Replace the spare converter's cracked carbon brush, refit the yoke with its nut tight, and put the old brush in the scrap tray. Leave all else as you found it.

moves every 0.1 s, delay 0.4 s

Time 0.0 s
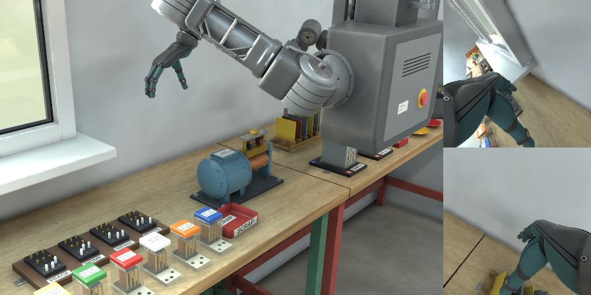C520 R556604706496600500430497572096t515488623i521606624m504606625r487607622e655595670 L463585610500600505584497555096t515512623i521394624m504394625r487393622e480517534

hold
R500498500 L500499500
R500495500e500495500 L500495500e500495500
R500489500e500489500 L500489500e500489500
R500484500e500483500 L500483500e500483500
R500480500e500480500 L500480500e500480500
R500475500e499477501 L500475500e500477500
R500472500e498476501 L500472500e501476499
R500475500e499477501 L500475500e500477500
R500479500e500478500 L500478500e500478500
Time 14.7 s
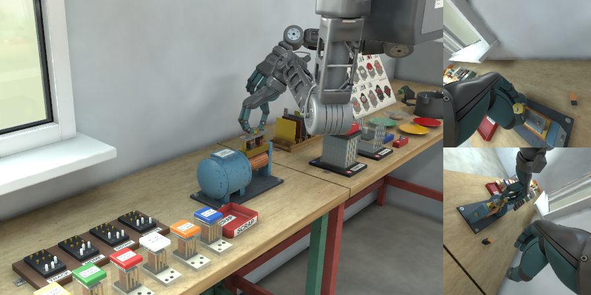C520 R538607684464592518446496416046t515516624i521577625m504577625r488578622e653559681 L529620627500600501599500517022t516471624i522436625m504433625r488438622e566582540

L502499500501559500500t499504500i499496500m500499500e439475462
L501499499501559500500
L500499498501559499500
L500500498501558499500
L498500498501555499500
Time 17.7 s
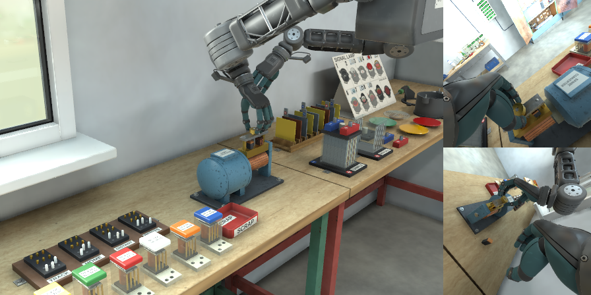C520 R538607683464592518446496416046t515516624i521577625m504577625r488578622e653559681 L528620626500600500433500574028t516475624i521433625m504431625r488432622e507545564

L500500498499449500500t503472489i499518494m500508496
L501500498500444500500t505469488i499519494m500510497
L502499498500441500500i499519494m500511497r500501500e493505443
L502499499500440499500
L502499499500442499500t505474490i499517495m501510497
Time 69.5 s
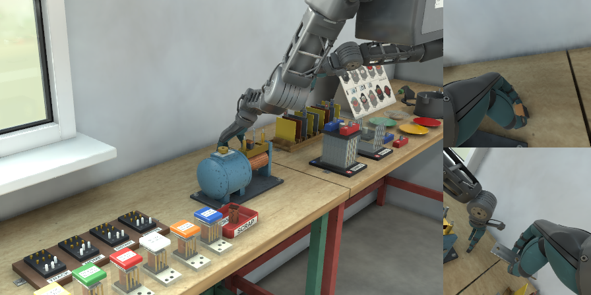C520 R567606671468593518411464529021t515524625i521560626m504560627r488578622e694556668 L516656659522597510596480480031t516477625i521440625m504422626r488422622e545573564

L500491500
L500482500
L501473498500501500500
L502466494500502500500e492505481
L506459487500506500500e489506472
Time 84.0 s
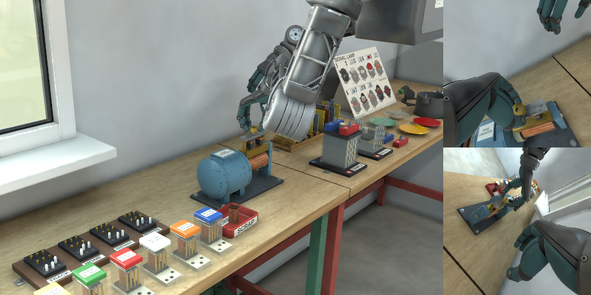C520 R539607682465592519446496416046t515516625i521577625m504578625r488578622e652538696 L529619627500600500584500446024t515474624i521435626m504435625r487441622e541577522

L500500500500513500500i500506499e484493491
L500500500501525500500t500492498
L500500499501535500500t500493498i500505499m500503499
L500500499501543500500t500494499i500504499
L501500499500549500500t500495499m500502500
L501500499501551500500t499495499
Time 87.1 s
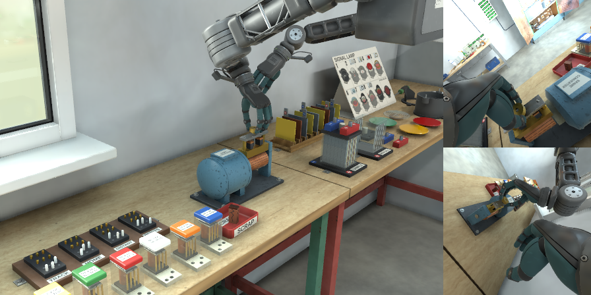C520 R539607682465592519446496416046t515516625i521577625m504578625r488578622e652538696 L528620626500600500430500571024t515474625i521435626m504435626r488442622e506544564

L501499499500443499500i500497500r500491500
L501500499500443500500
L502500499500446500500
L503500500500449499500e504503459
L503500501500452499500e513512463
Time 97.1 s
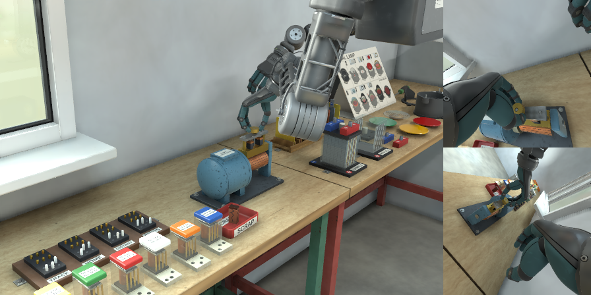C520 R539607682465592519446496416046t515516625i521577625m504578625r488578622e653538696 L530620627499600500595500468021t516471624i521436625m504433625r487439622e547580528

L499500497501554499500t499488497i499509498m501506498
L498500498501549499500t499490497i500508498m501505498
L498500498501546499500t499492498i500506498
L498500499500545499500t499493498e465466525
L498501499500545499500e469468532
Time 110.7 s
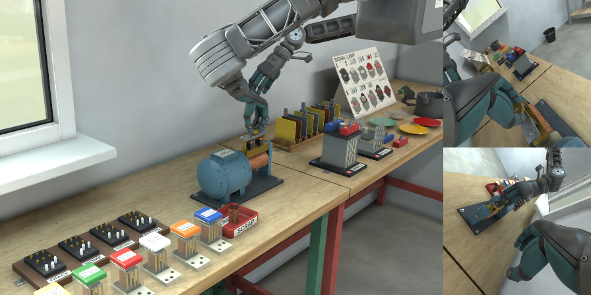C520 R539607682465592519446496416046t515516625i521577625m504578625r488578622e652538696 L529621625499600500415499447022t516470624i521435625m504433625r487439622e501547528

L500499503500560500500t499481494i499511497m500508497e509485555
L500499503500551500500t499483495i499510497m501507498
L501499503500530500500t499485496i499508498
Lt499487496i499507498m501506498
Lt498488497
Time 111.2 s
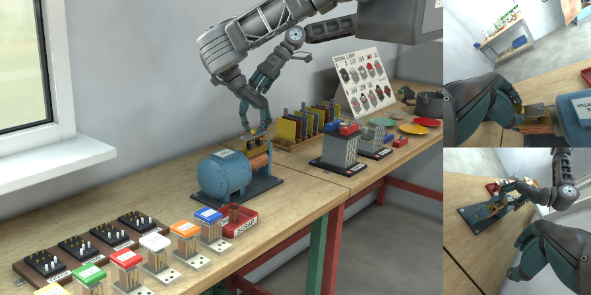C520 R539607682465592519446496416046t515516625i521577625m504578625r488578622e652538696 L528621625500600501411500545021t516470624i521435625m504433625r487439622e503546554

Lt498490497i499506498m500505498
L501499501500497500500t499494498i500504499m500503499
L502500501500488500500t500499500i500501500m500501500
L502500501500475500500t500501500i500498500m500498500r500498500
L502500500499459500500t500503500i500496500m500496500r500496500e490505470
L502500500499448500500t500507500i500493500m500493500r500489500
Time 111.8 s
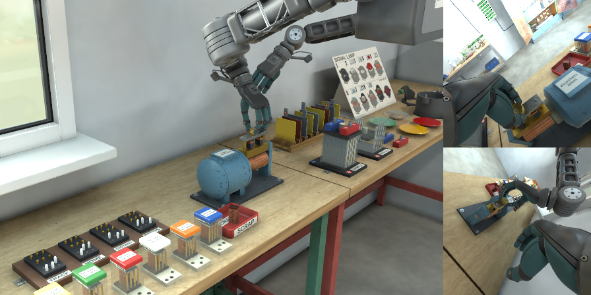C520 R539607682465592519446496416046t515516625i521577625m504578625r488578622e652538696 L527620626501600500433500574021t516470624i521435625m504433625r487439622e505542565

L501500498499444500500t500508500i500493500m500495500r500489500
L501500498500443500500t500506500i499496500m500498500
L501500499500443500500t499502500e494501446
L501499500500444500500i500501500
L502499500500446499500
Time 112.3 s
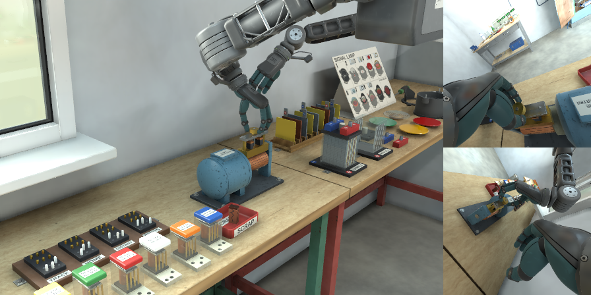C520 R539607682465592519446496416046t515516625i521577625m504578625r488578622e653538696 L528621626500600500405500531030t515474624i522431626m504429625r487434622e502545554

L503500500500449499500e508507460
L503500501500453499500r500501500e519520463
L502500501500455500500e526526468
L501500501500455501500
L500500501499454501500
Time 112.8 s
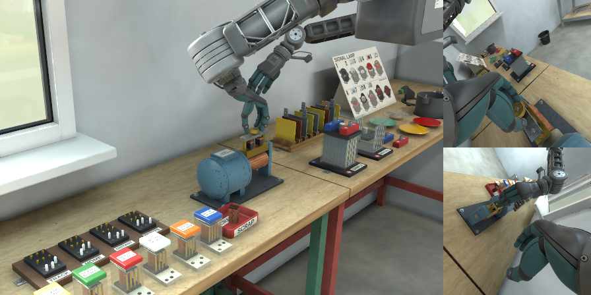C520 R539607682465592519446496416046t515516625i521577625m504578625r488578622e652538696 L529620625499600500422499438038t515480624i521427626m504426625r487426622e500545528

L500500502500452500500
L501500502500449500500
L500500502499445501500
L499500503499443501500
L499500503499442501500
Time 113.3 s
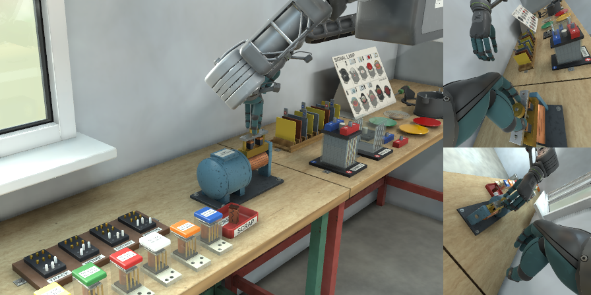C520 R539607682465592519446496416046t515516625i521577625m504578625r488578622e652538696 L530620625500600499491499400038t515479624i521427626m504426625r487427622e511557514

L499501501498442501500
L499501501498442501500e551522546
L499501502498443501500
L499500501498446501500
L501500501498465500500
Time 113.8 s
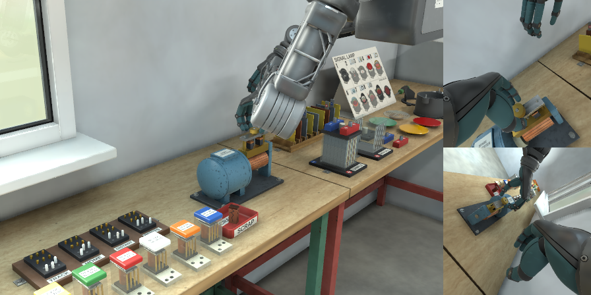C520 R539607682465592519446496416046t515516625i521577625m504578625r488578622e652538696 L530620627501600501582500443038t515479624i521427626m504426625r487427622e543578523

L501500500499486500500
L500500499
hold
L501500501499500500500t500495500i500506500m500505500r500506500
hold
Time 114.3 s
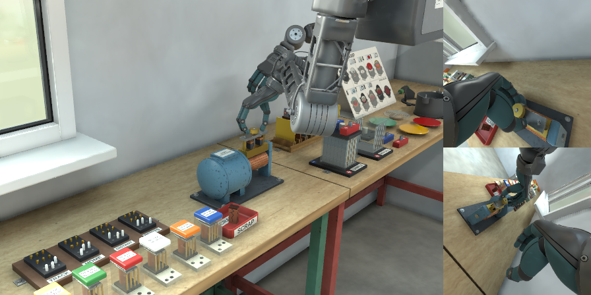C520 R539607682465592519446496416046t515516625i521577625m504578625r488578622e652538696 L529620628500600501598500518037t515479624i521427626m504427625r487427622e559582541

Lt500495500i500506500m500505500r500506500
L500500500500501500500t500496500i500504500m500505500r500504499
L500500500500502500500t500496500m500504500
L501500499500505500500t501490498i499507498m500503499r500504500
L501500499500511500500t502481494i499511496m501505497r500504500
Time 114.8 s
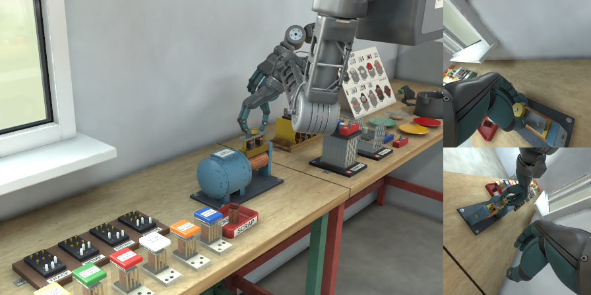C520 R539607682465592519446496416046t515516625i521577625m504578625r488578622e652538696 L529620627500600500598500520030t515476624i521432626m504430625r487431622e559582542

L501500499501525500500e479498476
L501499499501540500500t500485495i500511497m501506498r500504500
L501499498501552500500t499487496
L501499498500557500500t499484495i499512497m500507498e450482455
L501499498500559500500t500481494i499513496m500508498
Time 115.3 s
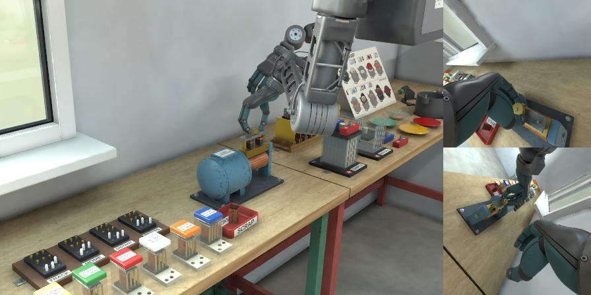C520 R539607682465592519446496416046t515516625i521577625m504578625r488578622e652538696 L529620627500600500599500513023t516472624i521435625m504433625r487437622e558582539

L500499498501560500500t500480494
L500499497501560499500t499482494e441461476
L500499497501559499500t499484496i499511497m501507498
L499500498501554499500t499487496i499509497m501506498
L499500498501549499500t499490497i499508498m501505498
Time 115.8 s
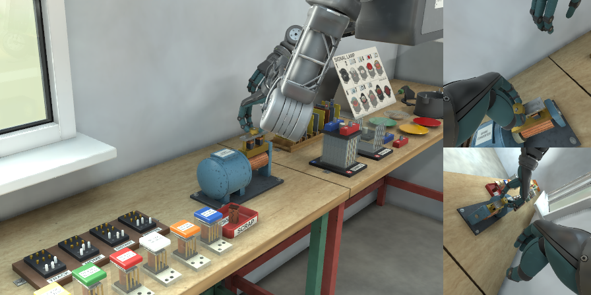C520 R539607682465592519446496416046t515516625i521577625m504578625r488578622e653538696 L530620627499600499574500433021t516471624i521436625m504434625r487441622e536575519

L498500498500546499500t499493498i499506498m500504498
L498500499500544499500t500494499e471472523
L497500499500544499500t500493498m500505498
L497499500501545499500t500491498
L497499500501548499500t500489497i500508498m501506498
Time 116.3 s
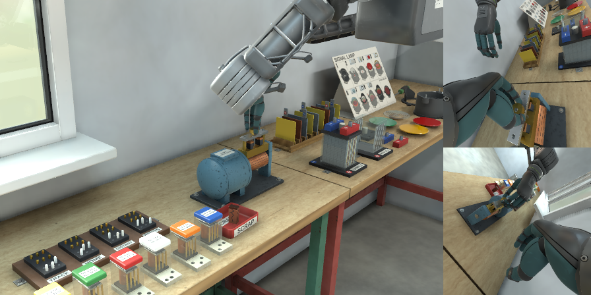C520 R539607682465592519446496416046t515516625i521577625m504578625r488578622e653538696 L530621625499600500478500403022t515471624i521436625m504433626r487441622e508553516

L497499500501551500500t500487496i500509497
L497500501500555500500i500510497
L498499502500558500500
L498499502500560500500t500486497m500507498
L499499502500560500500t500485496e507489557
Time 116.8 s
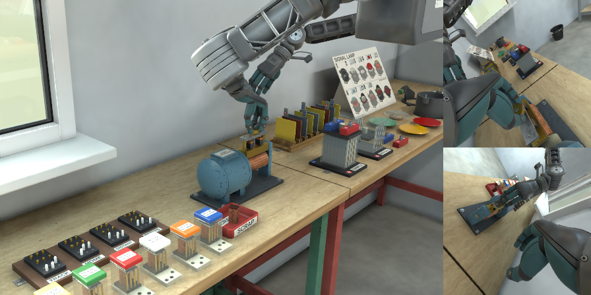C520 R539607682465592519446496416046t515516625i521577625m504578625r488578622e652538696 L529621625500600500419500441022t515471624i521435625m504433625r487441622e502548528

L499499503500560500500e508484555
L499499503500551500500t500485496
L500499502500530500500t500487496i499508498m500506498
Lt500489497i499507498m500505498
Lt499490497
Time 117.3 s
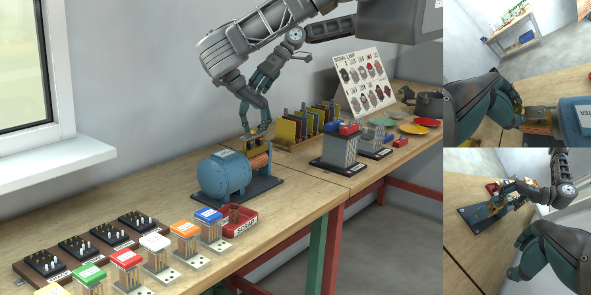C520 R539607682465592519446496416046t515516625i521577625m504578625r488578622e652538696 L528621625500600501407500536022t515472624i522436625m504434625r487441622e503546553

Lt499494499i499505499m501504499
Li499504499
Lt499494499m500503499
L501500502500493500500t500497499i500502499m500501499
L501500502500482500500t500500499i501500500m499500500r500499500
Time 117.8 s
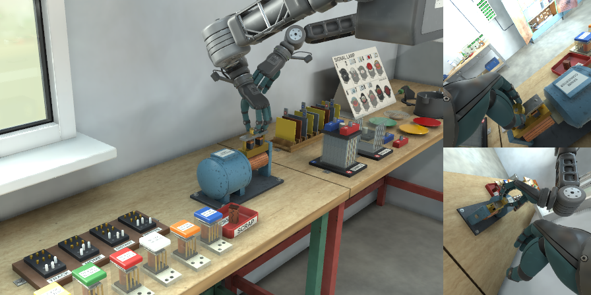C520 R539607682465592519446496416046t515516625i521577625m504578625r488578622e652538696 L528621625500600500433500574022t515472624i522436625m504434625r487441622e506543564

L501500502500466500500t500503500i500498500m500497500r500497500
L501500501500453500500t500505500i500496500m500496500r500495500e490507464
L501500501499445500500t500507500i499493499m500493499r500487500
L501500500499443500500t500505500i499493499m500496499
L501500499500443499500i499496500m500498500e492503446
L500500498500443499500r500497500
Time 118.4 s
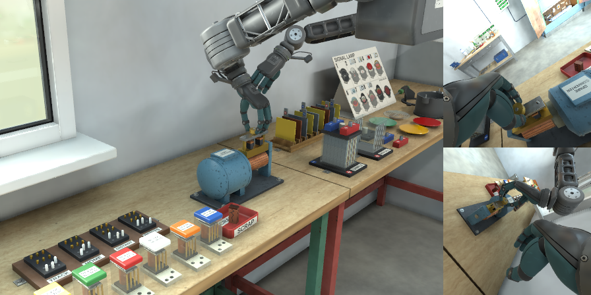C520 R539607682465592519446496416046t515516625i521577625m504578625r488578622e652538696 L528621626500600500417500556025t516473624i522434626m503432626r487440622e504545560

L499500499500445500500i500501500
L501500499500448500500i500501500e503502457
L502500499500452500500e512512461
L501500499500455500500
L501500500500456500500e519517474
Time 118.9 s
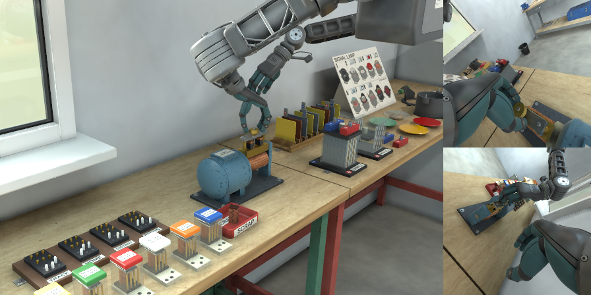C520 R539607682465592519446496416046t515516625i521577625m504578625r488578622e653538696 L528621626500600500407500462038t515479624i521426625m504427625r487427622e500547535

L501500501500456500500
L502501500500454500500
L501501500500451500500
L500500500499447500500
L500500501499444500500
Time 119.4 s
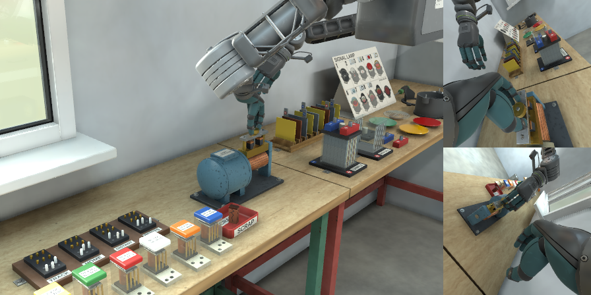C520 R539607682465592519446496416046t515516625i521577625m504578625r488578622e652538696 L529620626500600500474500403038t515480624i521427625m504427625r487427622e508554516

L501500501499442501500
L501501500499442501500
L500501500498442500500e553527540
L500501501498443500500
L501501501498443500500
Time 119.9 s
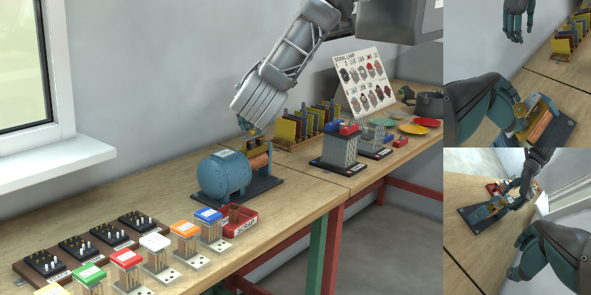C520 R539607682465592519446496416046t515516625i521577625m504578625r488578622e652538696 L529620626501600500551500414038t515480624i521427625m504427625r487427622e526568515

L503501500498453500500e536506544
L503501500498474500500
hold
L500501499499499500500
hold
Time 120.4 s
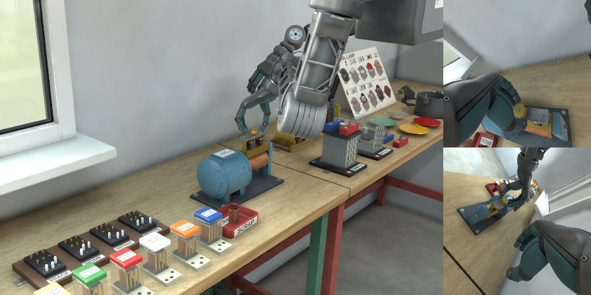C520 R539607682465592519446496416046t515516625i521577625m504578625r488578622e652538696 L529620627500600501600500497038t515480624i521427625m504427625r487427622e552581534

Lt500490500i500510500m500511500r500505500
Lt500491498i500505499m500503499
Lt500498500i500503500m500503500r500503500
L500500500500501500500t500499500i500502500m500501500r500507500
L500500500500503500500t501481495i500514497m501508498r500507500
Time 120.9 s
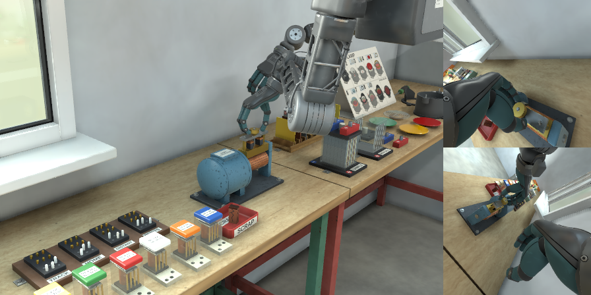C520 R539607682465592519446496416046t515516625i521577625m504578625r488578622e652538696 L529620626500600500598500521038t515480624i521427625m504427625r487427622e556581540

L500500500500507500500t504463485i499523492m501513495r500505500
L501500500500516500500t504461482i499523491m501512495r500503500
L500500499500532500500t504464484i499523491m500512496r500502500
L500499499501541500500t503471488i499520493m500510497
L499499499501539500500t503471488e466490466
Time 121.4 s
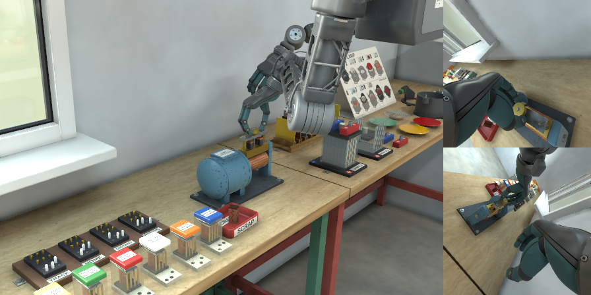C520 R539607682465592519446496416046t515516625i521577625m504578625r488578622e652538696 L529620627500600500598500519024t515473624i521434625m504434625r487435622e556581540

L499500499500534500500t503470487r500501500
L499500499500533500500
L499500499501532500500t502471488
L499500499501532499500t501473489i499519493
L499500499500532499500t500474490i499518494m501508497e467481483
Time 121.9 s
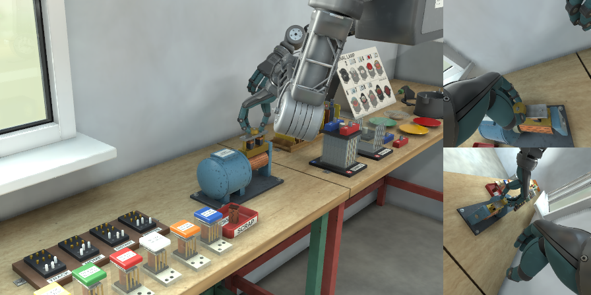C520 R539607682465592519446496416046t515516625i521577625m504578625r488578622e652538696 L530620626500600500595500468021t516470624i521434625m503435625r487439622e545579527

L499500499500532500500t500476491
L499500499501532500500
L499500499501532500500t500477491i500517494
L499500499500532499500t500477492
L499500500500532499500
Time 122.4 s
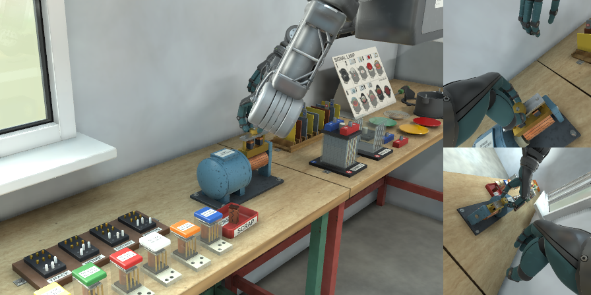C520 R539607682465592519446496416046t515516625i521577625m504578625r488578622e652538696 L530620626500600500563500422021t517470624i520434625m503435625r487440622e531571516

L499500500500532499500
L499500500500532500500
L499500500500532500500t501476491
L499500500501532500500
L499500500501532499500
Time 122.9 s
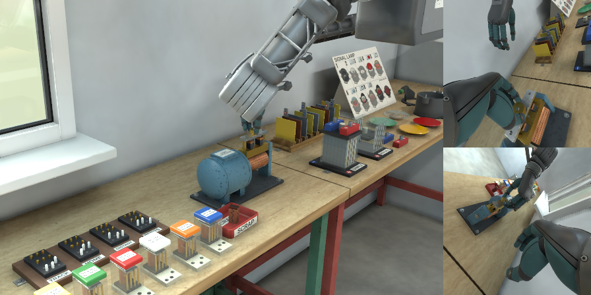C520 R539607682465592519446496416046t515516625i521577625m504578625r488578622e653538696 L529620626499600500511500401021t515470624i521434625m503435625r487440622e516560513

L500500500500532499500
L500500500500533500500t497475491i499519494
L501500500500533500500
L501500499500533500500t493475490
L501500500500533500500
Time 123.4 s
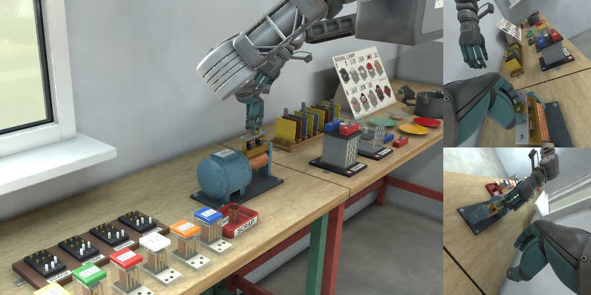C520 R539607682465592519446496416046t515516625i521577625m504578625r488578622e652538696 L529621626499600500457500410021t519470624i521433625m503436625r487440622e505550519

L499500501501533500500t491477491i500517494m502508497
L499500501501533500500t490478491
L500500500500533500500t489479492m502507497
L501500500500533500500e501496533
L500501500500533500500
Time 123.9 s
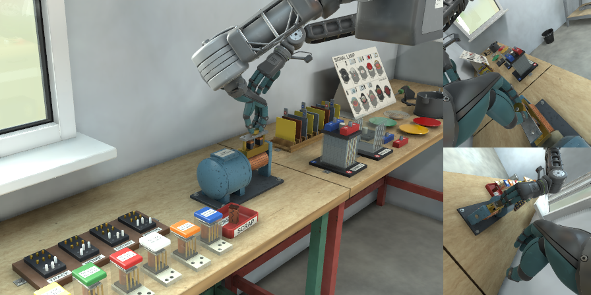C520 R539607682465592519446496416046t515516625i521577625m504578625r488578622e652538696 L529621625500600500416500446019t522469623i520434625m503436625r487440622e502549530

L500500501501533500500t488479492i500516495
L500500503501527500500t488479492m501509497
L500500503500515501500t487477490i499515495m501510496
Lt487478491i499511496m501511496
L501500506501501500500t486480492i499510497
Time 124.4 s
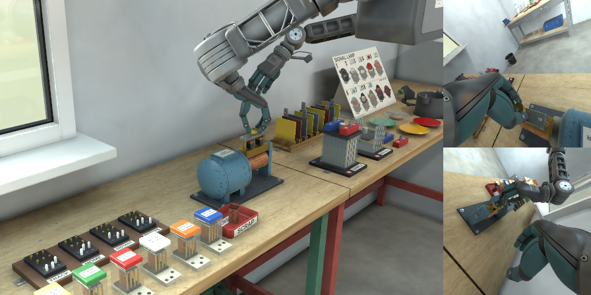C520 R539607682465592519446496416046t515516625i521577625m504578625r488578622e652538696 L529621625500600500400500500019t521469623i521436625m504435625r487440622e502548545

hold
Lt486482492i499509497
Lt493490497i499505498m501506498
L501500506t499499500i500501500m500501500
Lt500502500i500498500m500498500r500498500
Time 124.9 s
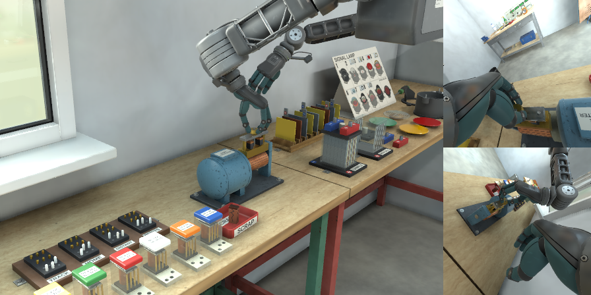C520 R539607682465592519446496416046t515516625i521577625m504578625r488578622e652538696 L528621624501600499403501525016t521467623i522439624m504434625r487440622e503547551

Lt499504500i500497500m500496500r500495500
Lt496510501i500491500m500491500r500486500
Lt493526501i500476500m500480500r500479500
Lt492535499i500465498m500476499r500474501
Lt495524500i498476500m500481500
Lt498510500i498491500r500486499
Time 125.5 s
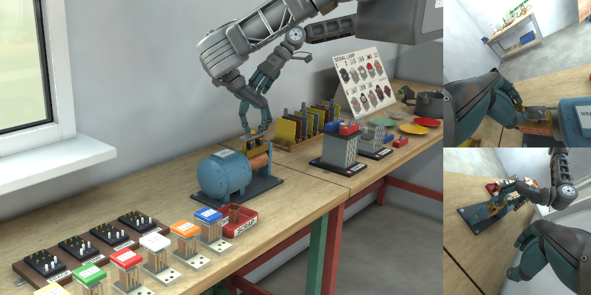C520 R539607682465592519446496416046t515516625i521577625m504578625r488578622e652538696 L528621625501600500403501525023t523471623i523435625m504431625r487437622e503547551

L500500500m500497500r500494499
hold
Lt500499500
hold
hold
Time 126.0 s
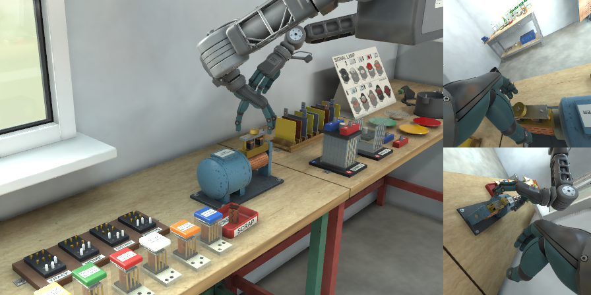C520 R539607682465592519446496416046t515516625i521577625m504578625r488578622e652538696 L529621626501600500403501525083t515502624i521404625m504405626r487407622e504547552

L500496500
L500489499
L500481498
L500475497500500501500
L499473494501500501500
L500473488503500502500e488488481
L501475478505500503500e486487468
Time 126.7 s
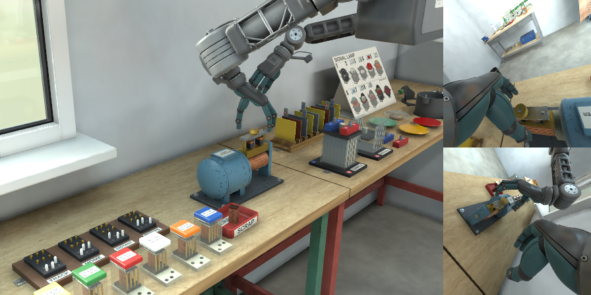C520 R539607682465592519446496416046t515516625i521577625m504578625r488578622e652538696 L529618626500600500403500525080t515501625i521405625m504405625r487405622e503547551

L502477466508500504500e486485453
L502479458511500505500
L502481456511500506500
L503484462510500505500
L503488473507500504500
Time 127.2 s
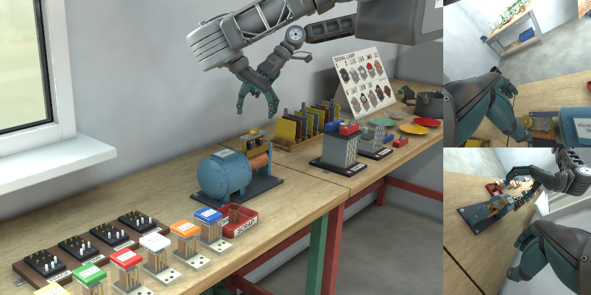C520 R539607682465592519446496416046t515516625i521577625m504578625r488578622e653538696 L529605619496600506403495525080t515501625i521405625m504405625r487405622e498542542

L501493484504500502500
L500497494
hold
hold
hold
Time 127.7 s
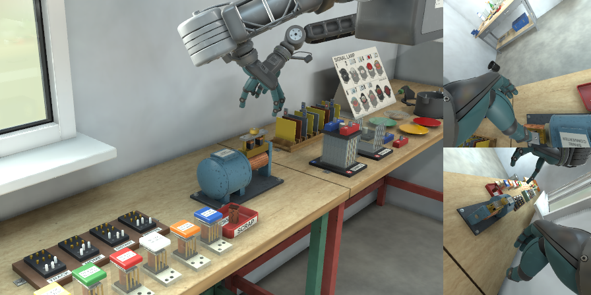C520 R539607682465592519446496416046t515516625i521577625m504578625r488578622e652538696 L530596602487597522404482523080t515501625i521405625m504405625r487405622e495533516

hold
hold
hold
hold
hold
